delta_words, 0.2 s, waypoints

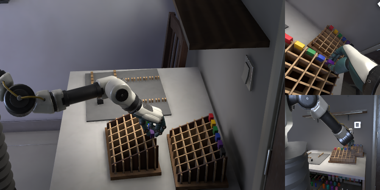R 26 934 1255, 5 100 3, 99 -5 12, 9, tips 14 34 124, 23 57 125, 6 58 125, -10 43 56, -22 42 51. Base. Camera 1067, -1 53 85, 100 1 0

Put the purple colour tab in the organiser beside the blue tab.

R left 1 down 8 away 1 tipaway 0 close 9t502516495i498491497m500494497r500499500l500500500 B500500500
